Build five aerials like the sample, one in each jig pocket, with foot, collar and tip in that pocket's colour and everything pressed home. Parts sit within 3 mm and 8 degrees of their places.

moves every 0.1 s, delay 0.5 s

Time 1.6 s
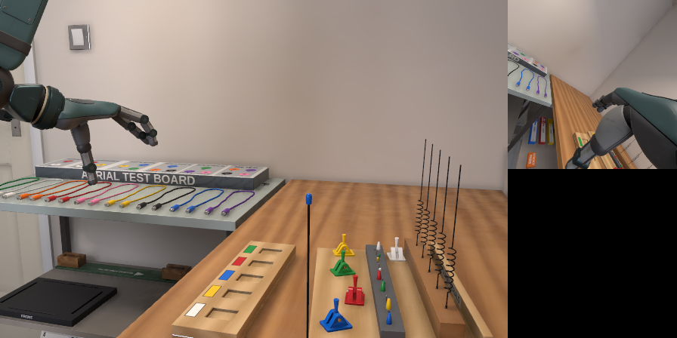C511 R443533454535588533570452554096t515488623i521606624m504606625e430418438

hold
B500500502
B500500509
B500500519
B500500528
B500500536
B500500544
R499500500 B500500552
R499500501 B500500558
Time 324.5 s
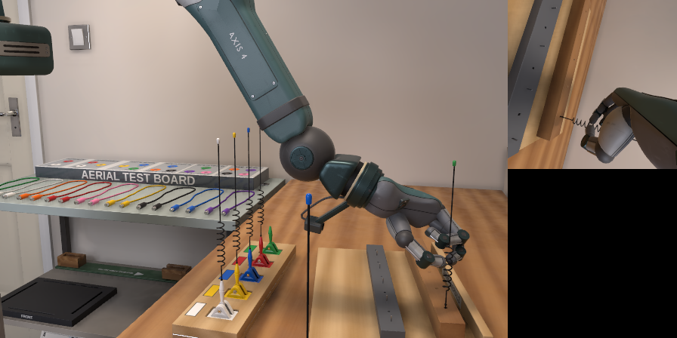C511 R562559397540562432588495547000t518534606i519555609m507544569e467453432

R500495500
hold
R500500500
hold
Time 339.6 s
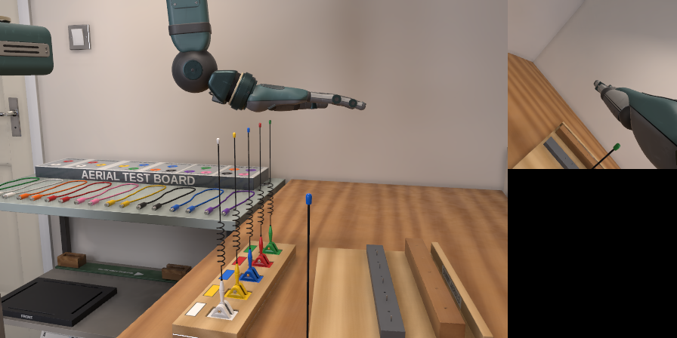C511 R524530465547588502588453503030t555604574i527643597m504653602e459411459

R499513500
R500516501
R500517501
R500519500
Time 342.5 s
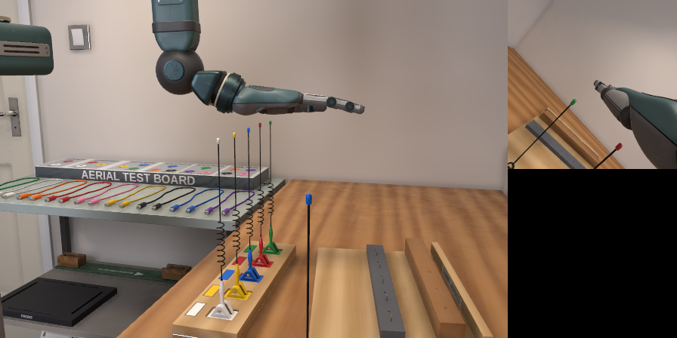C511 R520530448547588496588453492030t555604574i527643597m504653602e458409450

R500513500
R499512500
R499513500
R500515500
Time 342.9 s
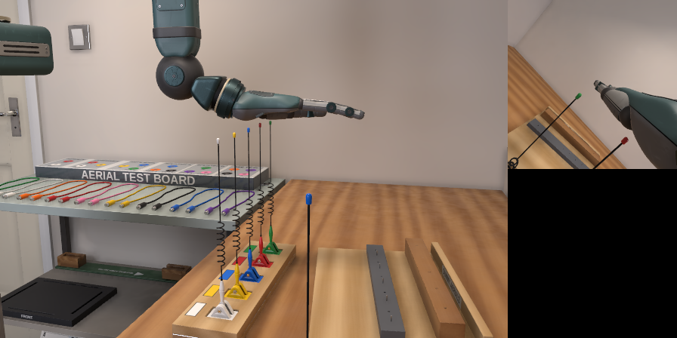C511 R520533448547588496588453492030t555604574i527643597m504653602e460413449

R500517500
R500518500
R501518501t499501500
R502516501
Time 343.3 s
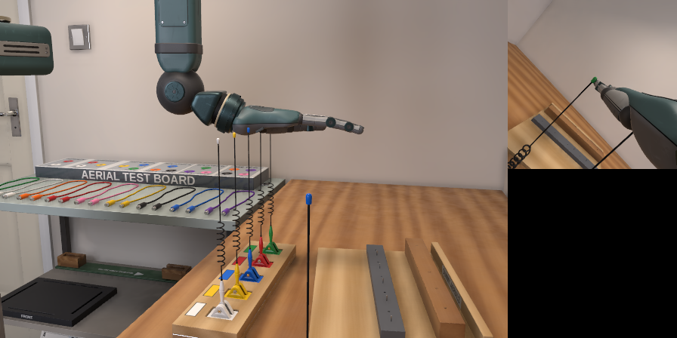C511 R520539448547588496588453492030t555604574i527643597m504653602e463418449

R502509501t500501500
R503502500
R503493500t501500500
R502484500
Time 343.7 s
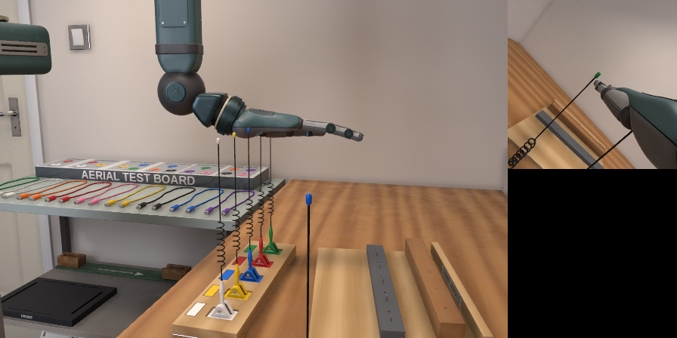C511 R519540447542590496590457491029t555604574i527643597m504653602e462417449

R501479501t499501500
R499479500
R499485496500501499500t499500500
R498493491500502500500t501499500
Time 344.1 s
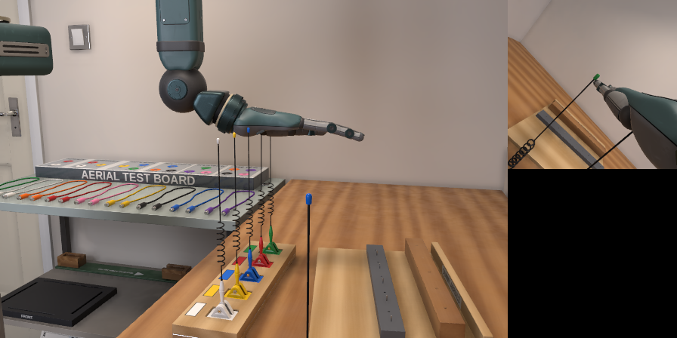C511 R520537447544590496589455492030t557604574i527643597m504653602e462416449

R495497481500504500500t500500501
R492499472500506499500
R491500469500507499500
R492501471500506500500
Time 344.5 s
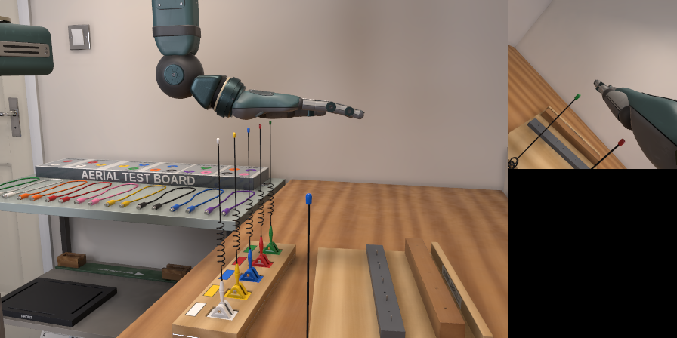C511 R519530447547588495588453491029t556604574i527643597m504653602e458409449

R495501480500504501500
R497500489500502500500
R498500494
hold
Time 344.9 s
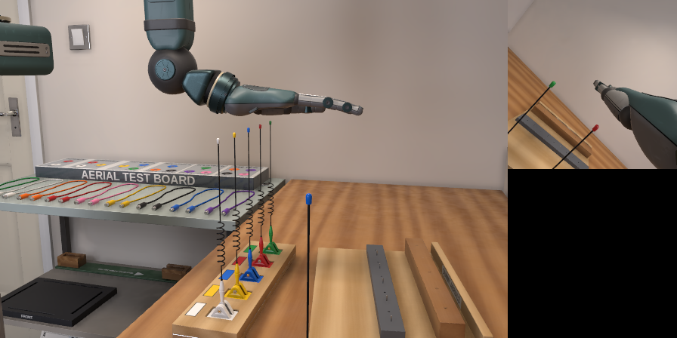C511 R517529437547588492587453484030t556604575i527643597m504653602e457409443

R500500499500500500500
hold
R500501500
R500506500
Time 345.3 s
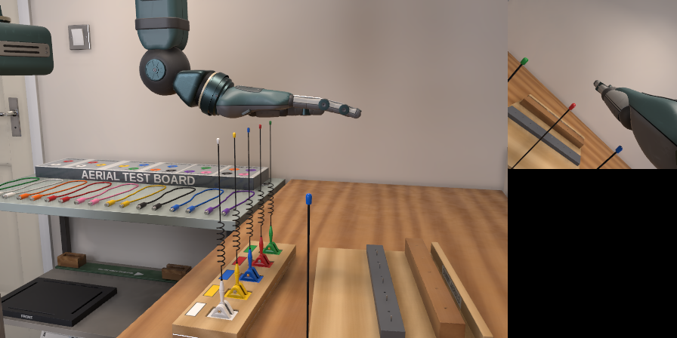C511 R515530431546588490586453480030t555604575i527643597m504653602e457409440

R500511500
R500514500
R500515500
R500513500
R499512500
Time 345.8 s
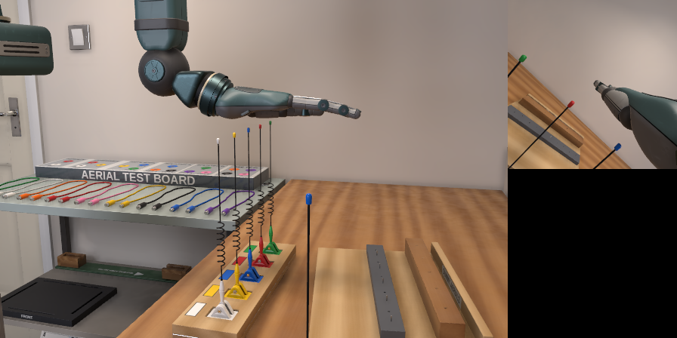C511 R515531430546588489586453480030t555604575i527643597m504653602e457410440

R500513500
R500515500
R500517500
R500519500
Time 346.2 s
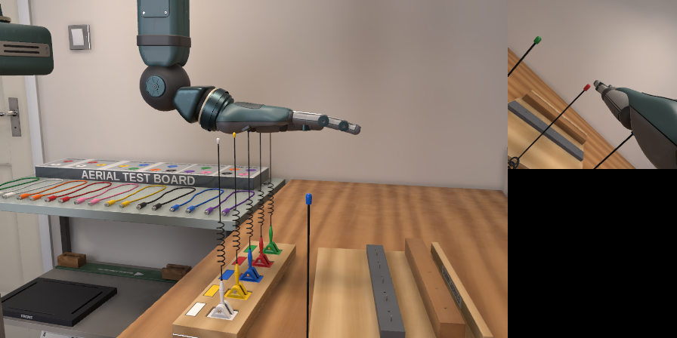C511 R515537430546588489586453480030t555604575i527643597m504653602e460416439

R502518500
R502516500
R503510501
R503503501
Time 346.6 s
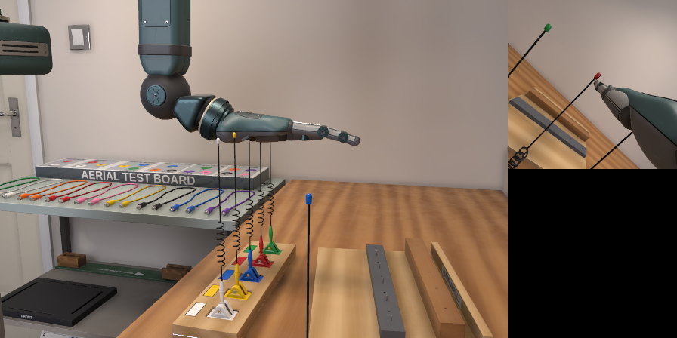C511 R514540430543590490587456480030t555604575i527643597m504653602e461417439

R503493500
R501485500
R501479500
R500479500
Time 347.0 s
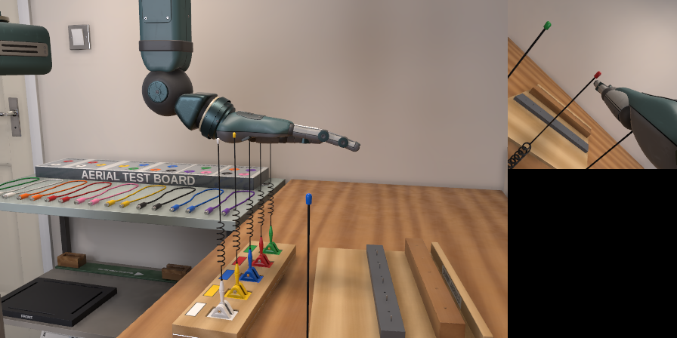C511 R514540430541591490589458480030t555604575i527643597m504653602e460416439

R499485496500501499500
R498492490500502500500
R494497480500504500500
R491499471500506499500
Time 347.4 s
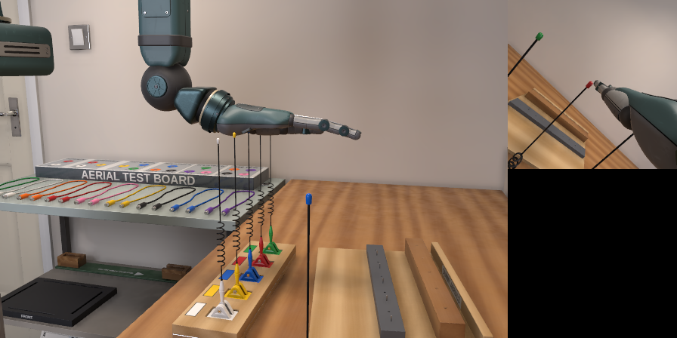C511 R515534430545589490586454480030t555604575i527643597m504653602e458412440

R491499469500507499500
R492500472500506500500
R494501480500504500500
R496500488499503500500
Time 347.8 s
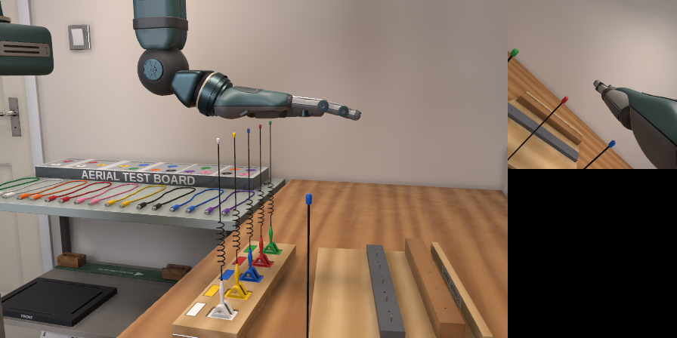C511 R513530424545588487585453476030t555604575i527643597m504653602e456409437

R498500494
hold
hold
hold
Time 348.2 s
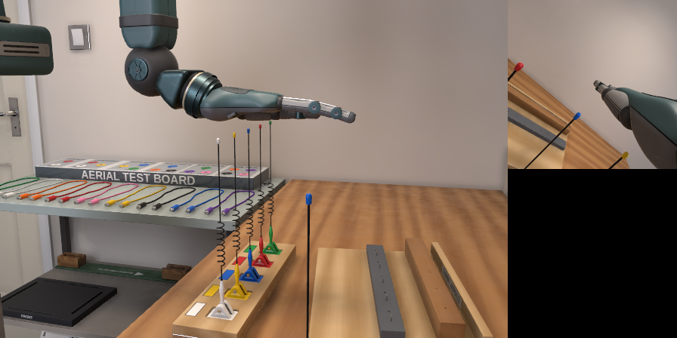C511 R511530415544588484583453469030t555604575i527643597m504653602e454409431

R499506500
R499512500
R500515500
R501515500
R500513500
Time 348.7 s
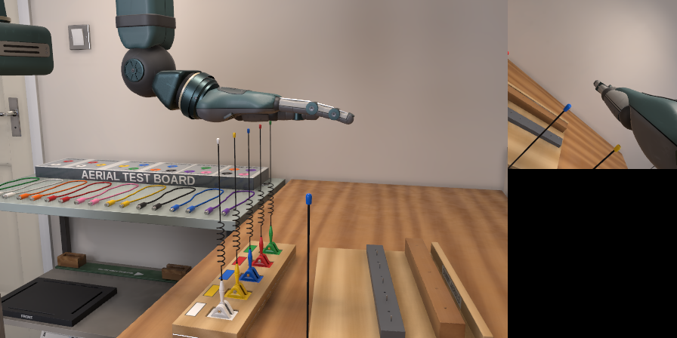C511 R510530413544588483582453469030t555604575i527643597m504653602e454409430

R499512500
R500513500
R500515500
R500517500
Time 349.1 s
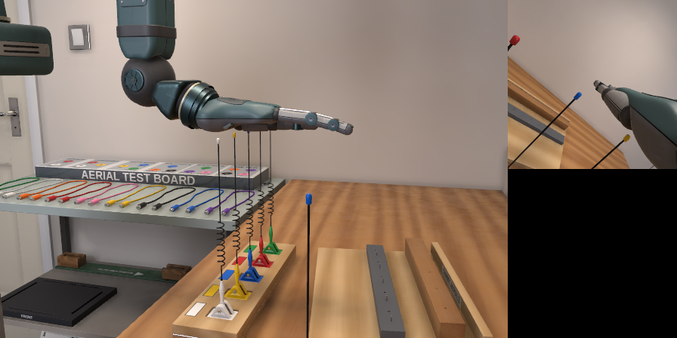C511 R510535413544588483582453469030t555604575i527643597m504653602e456414429

R501519500500500499500
R502519501
R502517501
R502511500
